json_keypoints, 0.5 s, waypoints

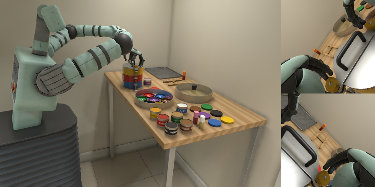R 617 22 168, 2 -1 -100, 97 -25 2, 36, tips 11 16 104, 20 63 106, 5 64 105. L 656 173 168, 1 -1 -100, -88 47 -1, 35, tips 12 -17 104, 20 -64 105, 5 -65 106. Base. Camera -41 -1049 503, 50 77 -38, 84 -54 3
{"right": {"points": [614.9, 23.6, 288.3, 590.2, 29.1, 167.7, 644.1, 15.0, 168.9], "thumb": [11.1, 15.5, 104.3], "index": [19.6, 63.4, 105.5], "middle": [5.2, 64.3, 104.8]}, "left": {"points": [655.6, 175.0, 288.0, 631.9, 186.5, 167.7, 680.6, 160.4, 168.3], "thumb": [11.9, -16.5, 104.2], "index": [20.3, -64.1, 105.2], "middle": [5.0, -64.8, 105.5]}, "base": [0.0, 0.0, 0.000]}

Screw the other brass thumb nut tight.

{"right": {"points": [615.4, 23.0, 287.5, 601.5, 25.7, 167.2, 633.7, 17.2, 167.9], "thumb": [13.0, 26.0, 105.2], "index": [19.6, 52.6, 105.5], "middle": [5.2, 51.5, 105.4]}, "left": {"points": [658.2, 175.6, 288.3, 643.1, 181.2, 168.1, 674.1, 166.3, 168.5], "thumb": [12.6, -24.9, 104.1], "index": [19.7, -55.0, 105.2], "middle": [4.9, -55.4, 105.1]}, "base": [0.2, -0.1, 0.000]}
